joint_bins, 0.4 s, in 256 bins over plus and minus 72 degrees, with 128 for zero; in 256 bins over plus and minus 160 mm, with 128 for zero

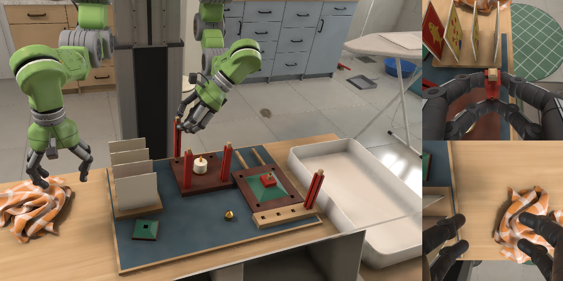R joints 14 16 76 19 124 143 -162, 578 -322 153, 0 0 -100, 2 -100 0, 62, tips 18 -39 147, 18 39 147, -18 39 146, -18 -39 147. L joints -7 -20 74 69 98 -142 81, 455 -9 163, 0 -65 -76, -100 0 -1, 12, tips 19 13 146, 18 -14 145, -18 -5 145, -18 5 145. Torso joints 666. Base. Camera 1200 -234 679, -75 31 -59, 33 94 8

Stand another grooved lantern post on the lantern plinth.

128 128 128 128 128 128 128 126 128 128 128 128 128 128 128 128 128 128 128 128 128 130 126 126 129 127 124 0 128 128 128 128 128 128 128 128 128 128 128 128 128 128 128 128
